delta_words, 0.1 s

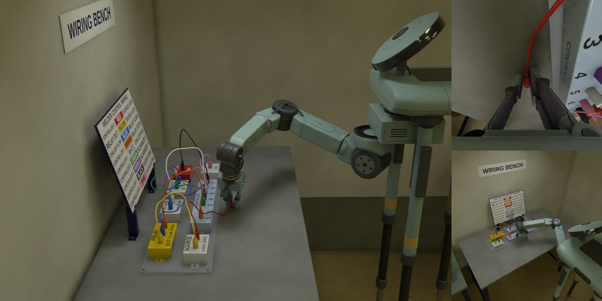R -1 854 1630, 2 93 38, -94 -11 32, 14. Base. Camera 877, -1 37 93, 100 3 0

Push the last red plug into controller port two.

R up 14 tipnear 2 close 14 B500500500
